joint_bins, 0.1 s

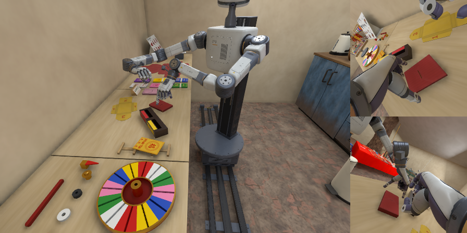R joints 60 47 -57 66 144 -84 -87, 565 -207 140, -7 64 -77, -8 76 64, 18, tips 17 24 106, 17 70 108, 6 44 74, -10 40 66, -21 39 59. L joints 63 5 -75 93 26 -98 80, 549 -74 53, 0 0 -100, -99 -10 0, 72, tips 15 13 123, 15 -106 124, 6 -43 74, -10 -40 66, -22 -39 60. Torso joints 616. Base. Camera 1077 698 525, -52 -66 -54, -77 64 -4

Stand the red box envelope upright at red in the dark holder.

131 125 128 118 127 120 125 48 128 128 128 128 128 128 128 128 128 128 128 128 128 128 128 129 123 128 121 127 128 129 191 128 128 128 128 128 128 128 128 128 128 128 128 128 128 128 128 128 128 128
